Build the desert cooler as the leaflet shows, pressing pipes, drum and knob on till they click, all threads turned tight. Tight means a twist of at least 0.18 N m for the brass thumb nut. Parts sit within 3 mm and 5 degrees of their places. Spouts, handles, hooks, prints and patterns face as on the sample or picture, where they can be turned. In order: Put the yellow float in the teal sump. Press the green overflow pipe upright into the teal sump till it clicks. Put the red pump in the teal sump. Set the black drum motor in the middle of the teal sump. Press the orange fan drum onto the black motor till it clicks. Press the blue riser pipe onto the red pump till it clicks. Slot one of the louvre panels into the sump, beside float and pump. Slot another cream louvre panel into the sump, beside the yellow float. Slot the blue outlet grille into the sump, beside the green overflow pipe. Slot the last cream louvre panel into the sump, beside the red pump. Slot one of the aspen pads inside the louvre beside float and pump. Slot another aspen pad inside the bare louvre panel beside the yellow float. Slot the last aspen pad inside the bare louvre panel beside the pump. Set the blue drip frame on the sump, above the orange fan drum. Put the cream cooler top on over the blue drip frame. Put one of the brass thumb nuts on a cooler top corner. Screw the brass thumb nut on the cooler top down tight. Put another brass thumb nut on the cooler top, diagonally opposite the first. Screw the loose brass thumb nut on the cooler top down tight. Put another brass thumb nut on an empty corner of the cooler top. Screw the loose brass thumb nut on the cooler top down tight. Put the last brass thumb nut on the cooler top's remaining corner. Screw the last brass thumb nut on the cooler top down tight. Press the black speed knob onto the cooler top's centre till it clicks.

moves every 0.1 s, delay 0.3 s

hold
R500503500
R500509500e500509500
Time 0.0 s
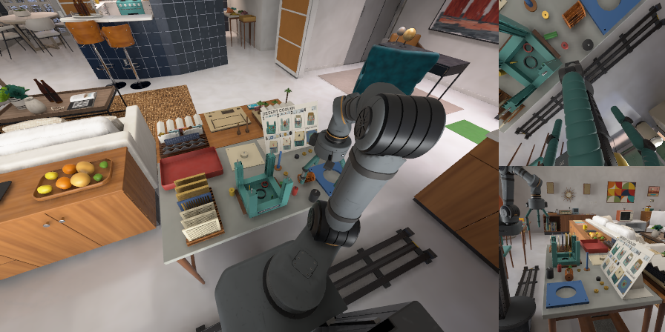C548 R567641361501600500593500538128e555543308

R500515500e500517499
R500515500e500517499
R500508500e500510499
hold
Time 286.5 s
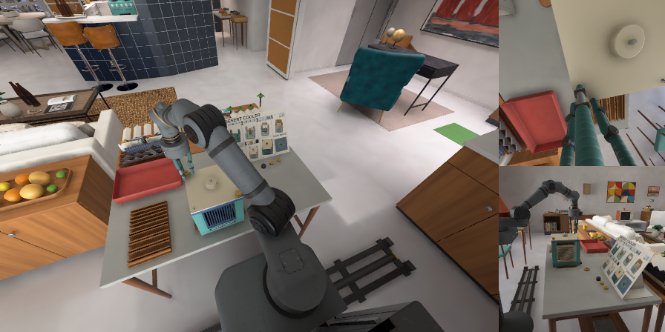C548 R427660383500600500591500459036e470570347

R500501500500445500500
R500501500500445501500
R501499500500445501500
R501500500500445500500
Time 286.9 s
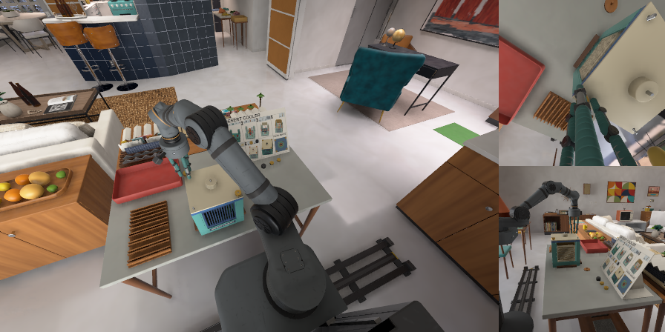C548 R427660383500600500592500540036e471571347

R500500500500445500500
R499500500500445500500
R500500500500446500500
R500500500500445500500
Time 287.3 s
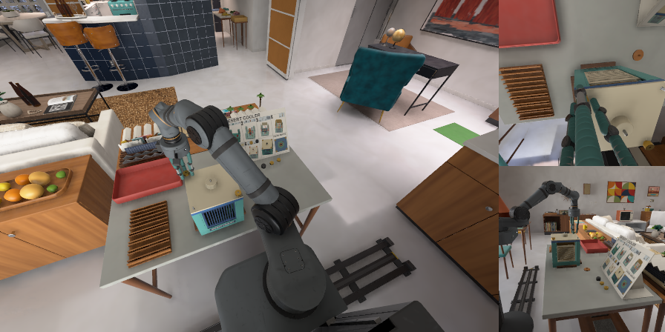C548 R427660383500600500532500595036e471572348

R500500500500445501500
R500500500500446501500
R500500500501445500500
R500500500501445500500
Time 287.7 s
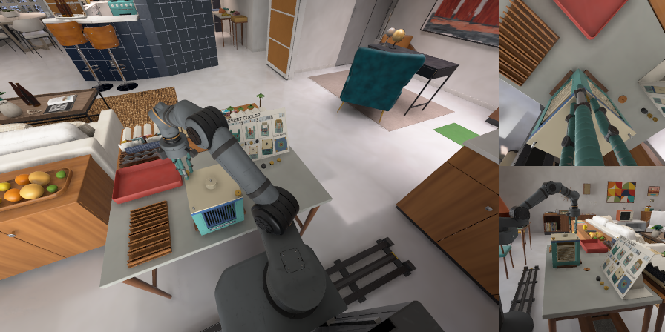C548 R427660383500600499451500587036e471572348

R500500500500445500500
R500500500500445500500
R500500500500448501500
R500500500500468501500
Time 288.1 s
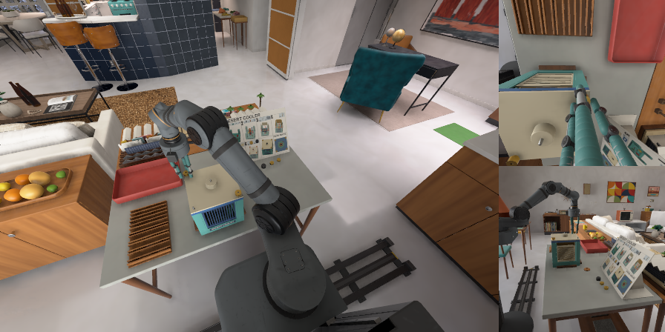C548 R427660384500600500403500523036e472572348

R500500500500489500500
hold
R500500500
R500500500500504500464
